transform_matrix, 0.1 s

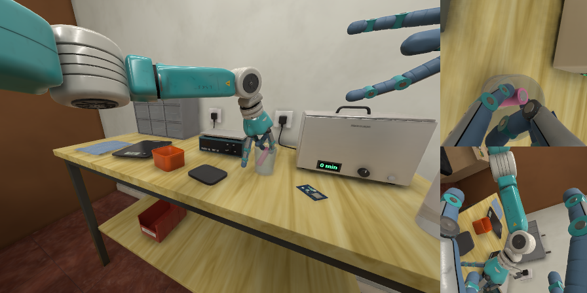R 404 -100 302, 11 99 -7, 91 -7 40, 126, tips 0 -73 123, 72 0 123, 0 72 123, -72 0 123. L 636 -1 82, 37 -33 -87, 66 -56 50, 60, tips 0 -23 85, 8 0 127, 0 -96 108, -20 0 130. Camera 168 24 232, 92 24 -31, 26 -97 0
right matrix: -0.393 0.913 0.108 0.404 0.107 -0.071 0.992 -0.100 0.913 0.401 -0.070 0.302; gripper: 0.126; thumb: 0.000 -0.073 0.123; index: 0.072 0.000 0.123; middle: 0.000 0.072 0.123; ring: -0.072 0.000 0.123
left matrix: 0.653 0.659 0.373 0.636 0.757 -0.564 -0.330 -0.001 -0.007 0.498 -0.867 0.082; gripper: 0.060; thumb: 0.000 -0.023 0.085; index: 0.008 0.000 0.127; middle: 0.000 -0.096 0.108; ring: -0.020 0.000 0.130

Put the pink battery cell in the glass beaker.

right matrix: -0.394 0.913 0.107 0.405 0.107 -0.070 0.992 -0.100 0.913 0.402 -0.070 0.302
left matrix: 0.655 0.661 0.366 0.636 0.756 -0.569 -0.324 -0.001 -0.006 0.489 -0.872 0.082; index: 0.001 0.000 0.124; middle: 0.000 -0.097 0.108; ring: -0.012 0.000 0.127
